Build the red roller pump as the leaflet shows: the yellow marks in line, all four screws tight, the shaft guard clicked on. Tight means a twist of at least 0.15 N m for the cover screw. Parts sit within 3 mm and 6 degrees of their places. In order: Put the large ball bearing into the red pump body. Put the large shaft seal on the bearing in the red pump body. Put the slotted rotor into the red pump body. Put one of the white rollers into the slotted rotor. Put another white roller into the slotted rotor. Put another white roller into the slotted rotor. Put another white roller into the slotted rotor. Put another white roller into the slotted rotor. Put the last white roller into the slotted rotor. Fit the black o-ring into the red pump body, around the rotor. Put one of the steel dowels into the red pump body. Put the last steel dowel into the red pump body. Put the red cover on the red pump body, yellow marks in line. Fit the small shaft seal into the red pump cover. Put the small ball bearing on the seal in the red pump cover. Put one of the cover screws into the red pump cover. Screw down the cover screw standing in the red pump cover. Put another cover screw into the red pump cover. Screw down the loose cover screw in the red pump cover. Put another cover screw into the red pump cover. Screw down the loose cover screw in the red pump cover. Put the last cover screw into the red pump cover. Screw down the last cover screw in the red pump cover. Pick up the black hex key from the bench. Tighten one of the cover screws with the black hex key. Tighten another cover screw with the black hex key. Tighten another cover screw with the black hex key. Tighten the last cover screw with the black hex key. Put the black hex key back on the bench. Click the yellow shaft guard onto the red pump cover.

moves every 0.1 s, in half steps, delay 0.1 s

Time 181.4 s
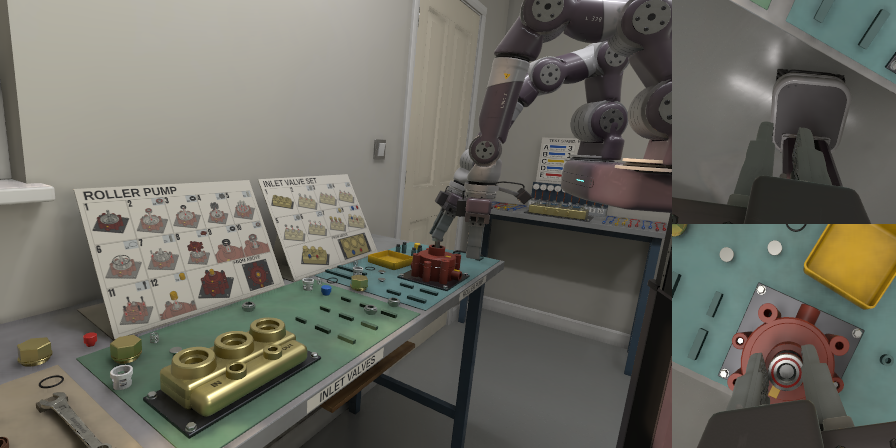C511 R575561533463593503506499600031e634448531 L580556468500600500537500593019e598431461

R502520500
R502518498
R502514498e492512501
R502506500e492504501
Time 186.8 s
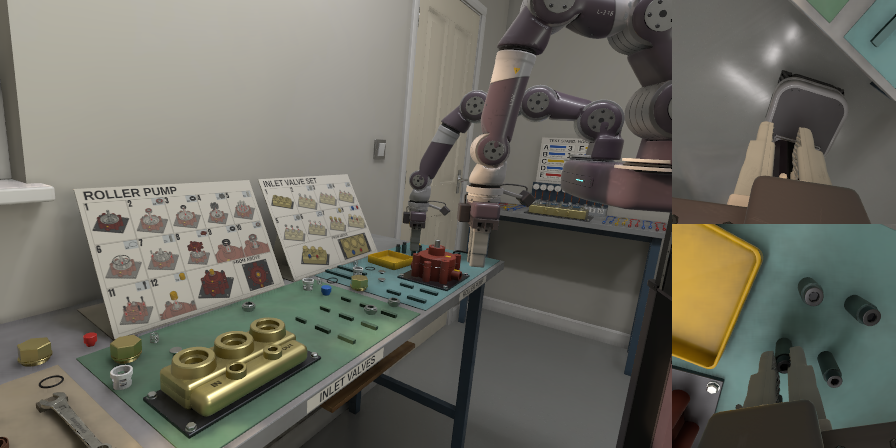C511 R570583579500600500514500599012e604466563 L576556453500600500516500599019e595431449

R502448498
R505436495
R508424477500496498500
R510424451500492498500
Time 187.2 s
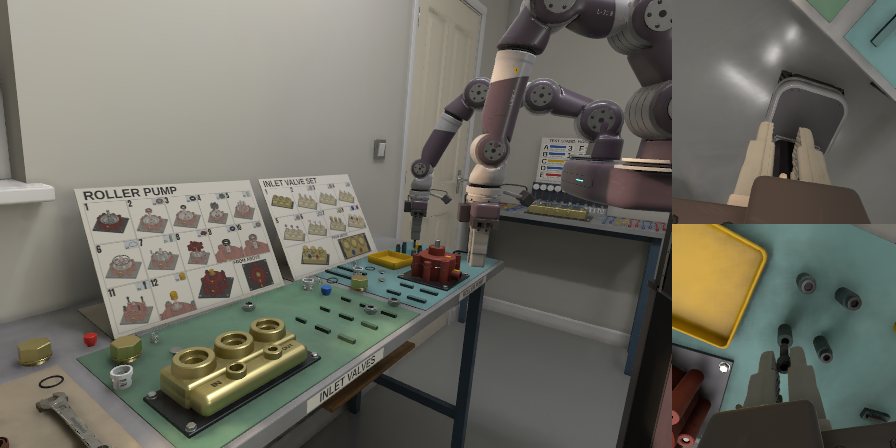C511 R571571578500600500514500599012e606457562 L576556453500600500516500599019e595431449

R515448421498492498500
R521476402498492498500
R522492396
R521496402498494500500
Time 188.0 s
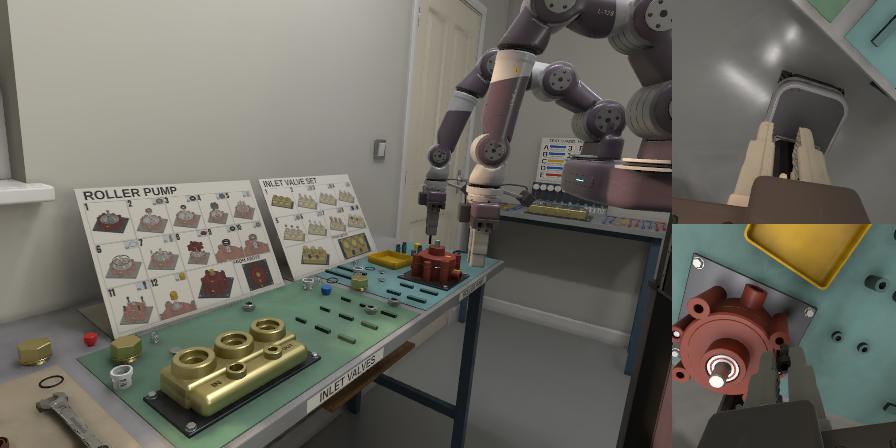C511 R576562548501600500505499600012e606442543 L576556453500600500516500599019e595431449

hold
hold
R500508498
R500516498
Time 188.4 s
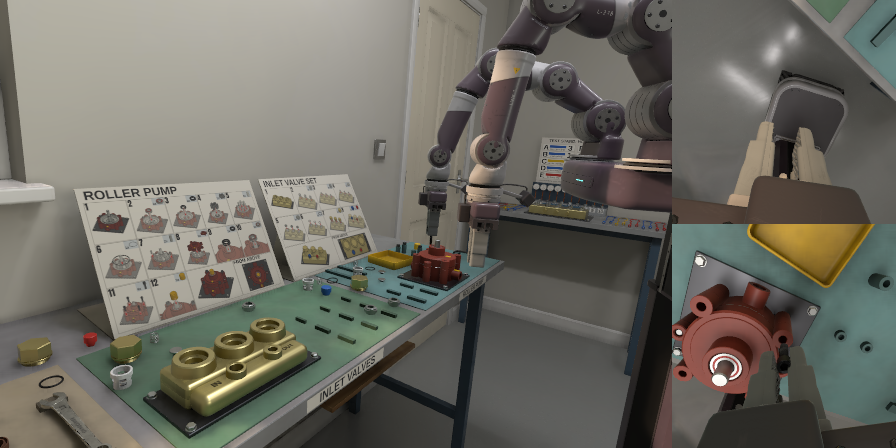C511 R576562547501600500505500600012e606442542 L576556453500600500516500599019e595431449

R500518498
R502514500
R502512500
R502510500
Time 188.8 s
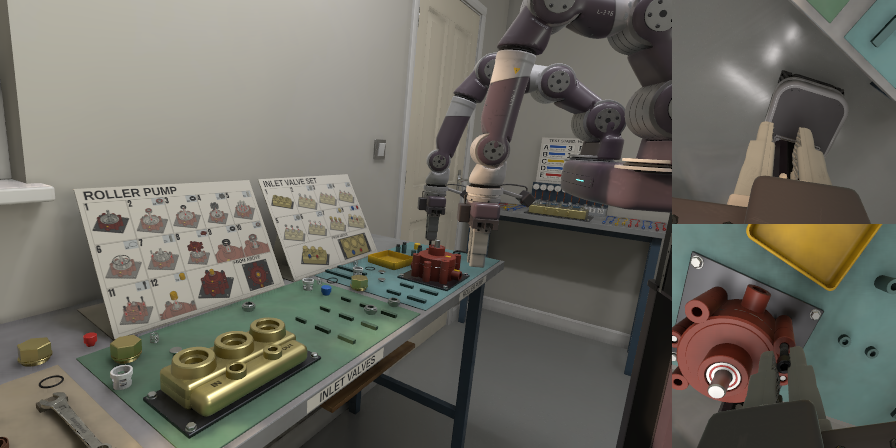C511 R576566547501600500505500600012e604445542 L576556453500600500516500599019e595431449

hold
hold
hold
R502512500
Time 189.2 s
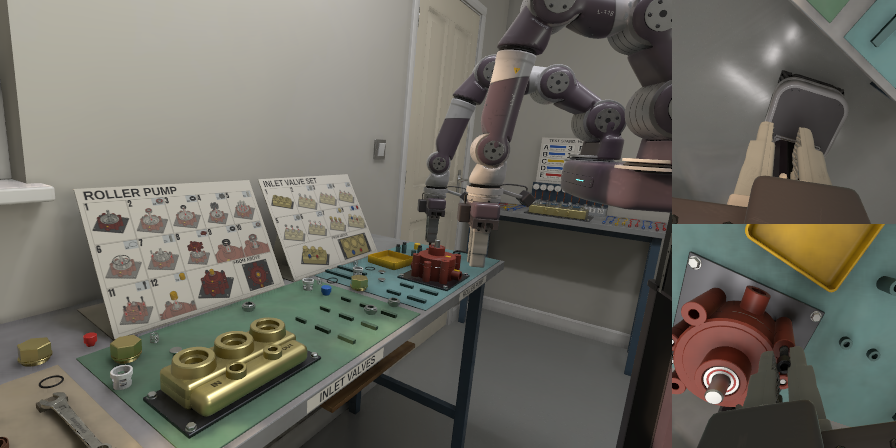C511 R576567547501600500505500600012e604446542 L576556453500600500516500599019e595431449

R502524500
R502522500
R502510500
R500502500
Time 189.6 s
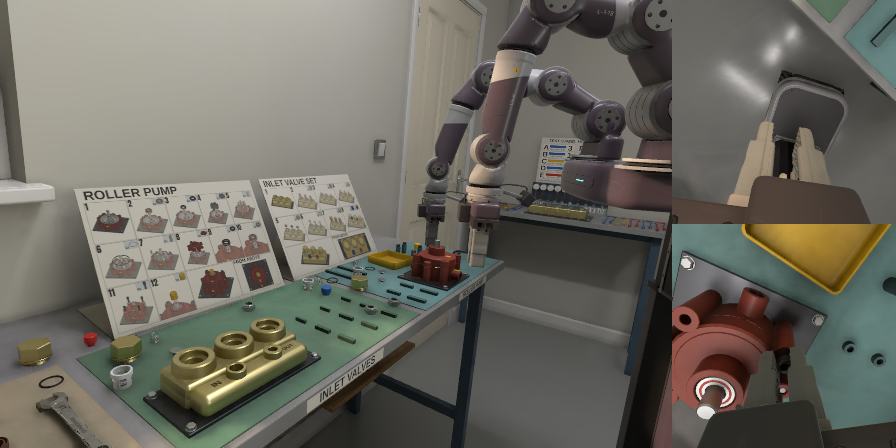C511 R576571547501600500505500600012e603449542 L576556453500600500516500599019e595431449

R500500500500500500510
R500500500500500500504
hold
hold
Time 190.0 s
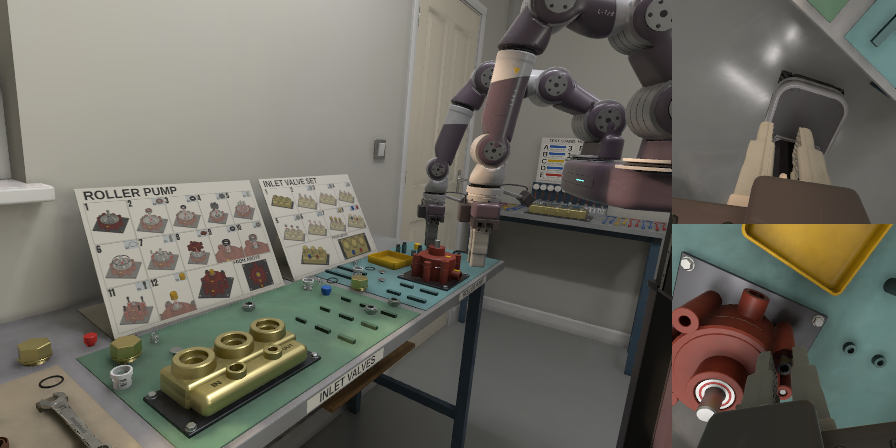C511 R575571547501600500505500600016e603450542 L576556453500600500516500599019e595431449

hold
hold
hold
hold
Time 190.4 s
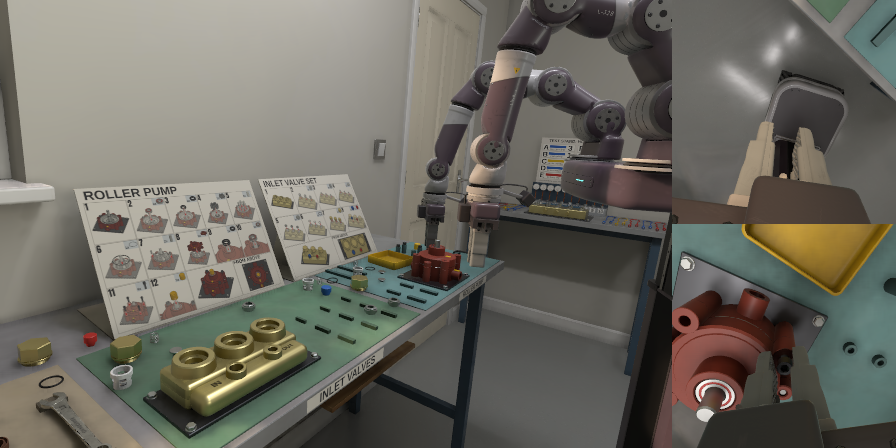C511 R576571547501600500505500600016e603450542 L576556453500600500516500599019e595431449

R514502500
R524504500
R521502506
R508500512
R480500511
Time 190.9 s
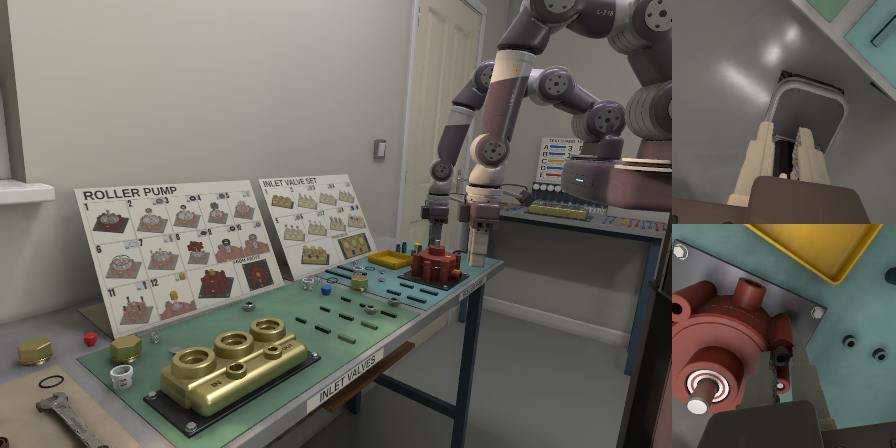C511 R578572547501600500505500600016e603449543 L576556453500600500516500599019e595431449

R456500509
R460500497
R484498485
R525498484
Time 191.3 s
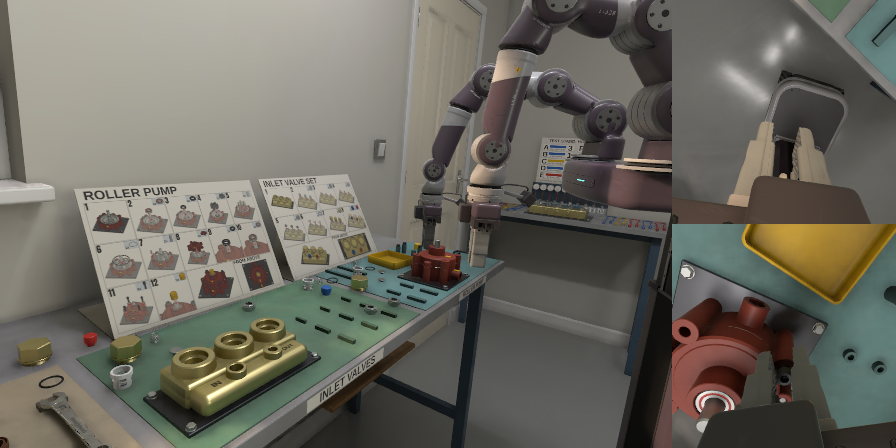C511 R573572547502600500505500600016e602452543 L576556453500600501516499599019e595431449

R550498490
R546498504
R520496516
R479496517
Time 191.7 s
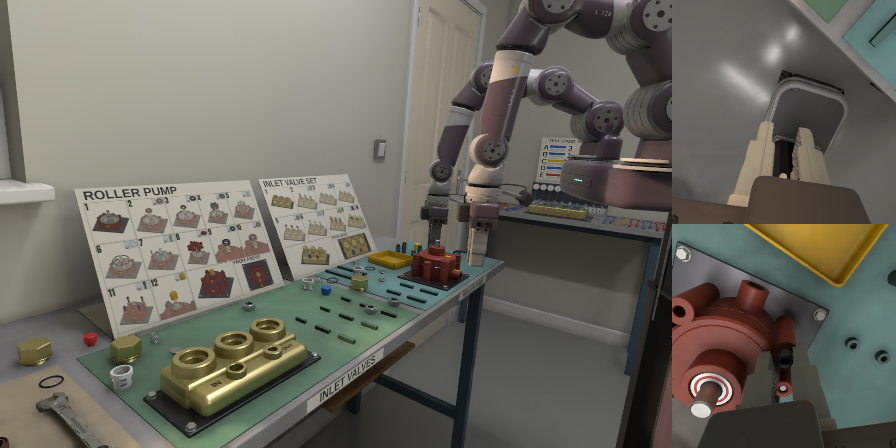C511 R579572547501600500505500600016e603450542 L576556453500600500516500599019e595431449

R454500510
R456500497 L499500504
R482500485
R525498484
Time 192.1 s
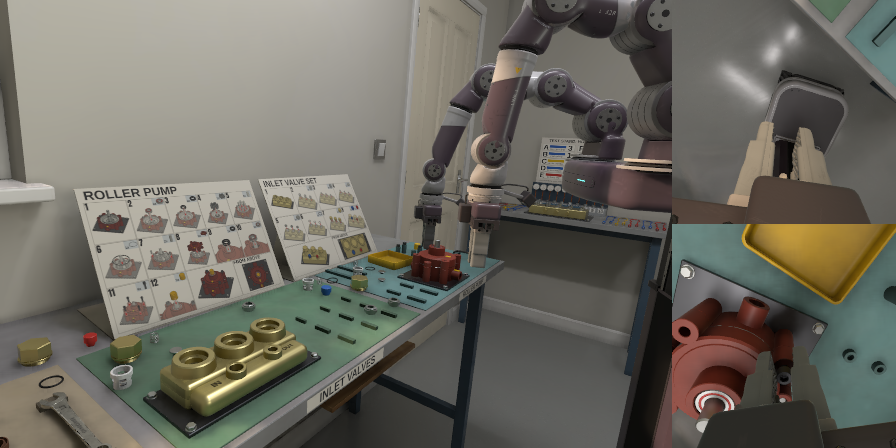C511 R574572548502600500505500600017e602452543 L576556452500600501516499599019e595431449

R552496491
R548496502
R522496516
R481498517
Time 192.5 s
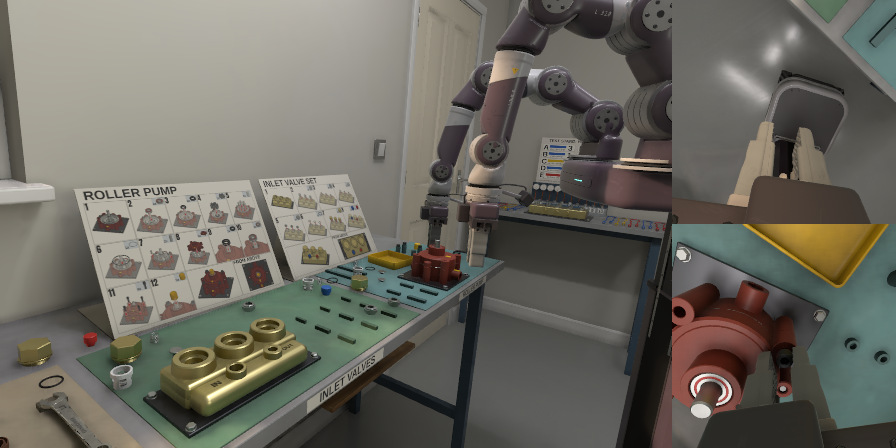C511 R579572547501600500505500600016e603449542 L576556453500600500516500599019e595431449

R452500510
R456500497
R484500485
R525498484
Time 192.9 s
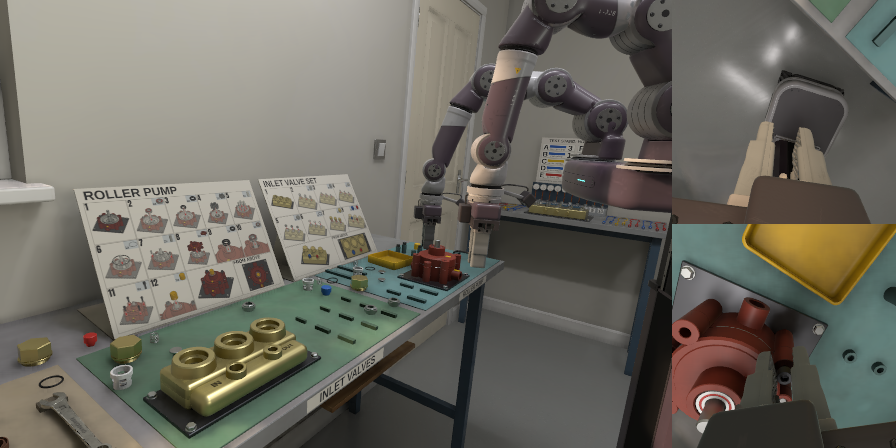C511 R572572547501600500505500600016e602452543 L576556453500600501516499599019e595431449

R552496491
R546496502
R522496516
R479498517
